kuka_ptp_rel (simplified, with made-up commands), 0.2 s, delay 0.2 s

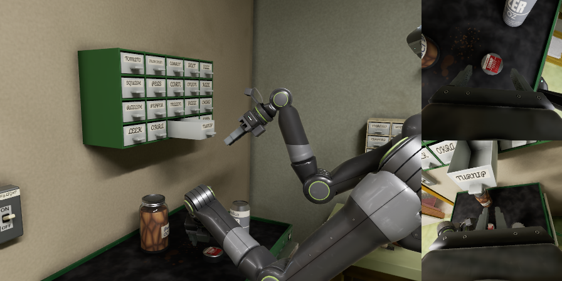R joints 61 -10 101 3 -110 -166, 646 -10 361, 69 30 -65, 25 -95 -18, 14. L joints 36 6 83 -144 97 -48, 627 112 65, 22 -50 -84, -91 -41 0, 88. Torso joints 915. Camera 38 852 530, 61 -77 -16, -78 -62 0

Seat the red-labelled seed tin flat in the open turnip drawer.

L: PTP_REL {A1 -0.12, A2 -1.86, A3 -3.07, A4 -1.97, A5 -2.79, A6 -1.58}
